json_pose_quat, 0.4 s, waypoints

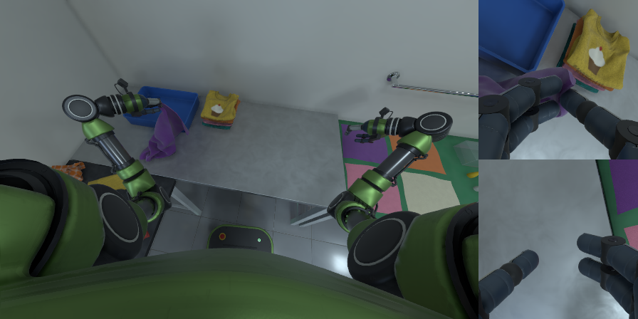R 565 -449 202, 38 11 -92, -24 -95 -21, 32, tips 0 -25 146, 12 24 146, -12 24 147. L 564 379 298, 66 -18 -73, 18 -90 39, 0, tips 0 10 146, 12 -5 147, -12 -5 146. Base. Head 5 62. Camera 97 5 784, 47 4 -88, 9 -100 0
{"right": {"position": [0.565, -0.449, 0.202], "rotation": [0.081, -0.969, 0.137, -0.186], "gripper": 0.032, "thumb": [0.000, -0.025, 0.146], "index": [0.012, 0.024, 0.146], "middle": [-0.012, 0.024, 0.147]}, "left": {"position": [0.564, 0.379, 0.298], "rotation": [0.157, 0.916, 0.155, 0.336], "gripper": 0.000, "thumb": [0.000, 0.010, 0.146], "index": [0.012, -0.005, 0.147], "middle": [-0.012, -0.005, 0.146]}, "base": [0.000, 0.000, 0.000], "head": [0.089, 1.083]}

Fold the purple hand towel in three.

{"right": {"thumb": [0.000, -0.026, 0.145], "index": [0.012, 0.025, 0.146], "middle": [-0.012, 0.025, 0.146]}, "left": {"position": [0.558, 0.321, 0.393], "rotation": [0.222, 0.907, 0.112, 0.340], "thumb": [0.000, -0.010, 0.136], "index": [0.012, 0.010, 0.140], "middle": [-0.012, 0.008, 0.140]}, "base": [0.000, 0.000, 0.001]}
